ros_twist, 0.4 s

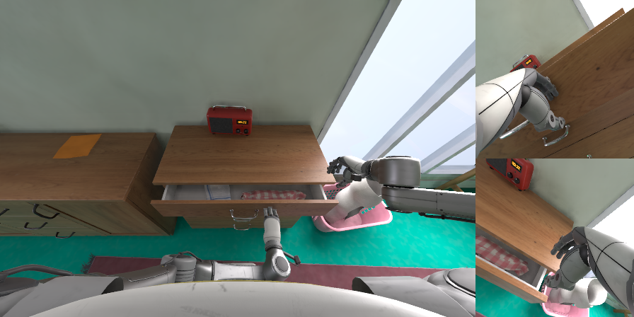R 478 -397 982, 0 6 -100, 100 2 0, 50, tips 13 18 134, 25 84 136, 6 84 136, -11 84 131. L 391 -163 753, 58 -5 -81, -82 -1 -58, 49, tips 13 -18 134, 25 -84 135, 7 -83 136, -12 -84 131. Base. Head 0 50. Camera 128 -4 1530, 64 0 -77, 0 -100 0

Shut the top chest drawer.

right_twist: {linear: {x: 0.000, y: 0.000, z: 0.000}, angular: {x: 0.00, y: 0.00, z: 0.00}}
right_gripper: {position: 0.050}
right_thumb: {thumb_x: 0.000, thumb_y: 0.000, thumb_z: 0.000}
right_index: {index_x: 0.000, index_y: 0.000, index_z: 0.000}
right_middle: {middle_x: 0.000, middle_y: 0.000, middle_z: 0.000}
right_ring: {ring_x: 0.000, ring_y: 0.000, ring_z: 0.000}
left_twist: {linear: {x: 0.136, y: 0.002, z: 0.000}, angular: {x: 0.00, y: 0.00, z: 0.00}}
left_gripper: {position: 0.053}
left_thumb: {thumb_x: 0.000, thumb_y: 0.000, thumb_z: 0.000}
left_index: {index_x: 0.000, index_y: 0.000, index_z: 0.000}
left_middle: {middle_x: -0.001, middle_y: -0.003, middle_z: -0.001}
left_ring: {ring_x: 0.000, ring_y: 0.000, ring_z: 0.000}
cmd_vel: {linear: {x: 0.000, y: 0.000}, angular: {z: 0.000}}
head: {pan: 0.00, tilt: 0.00}
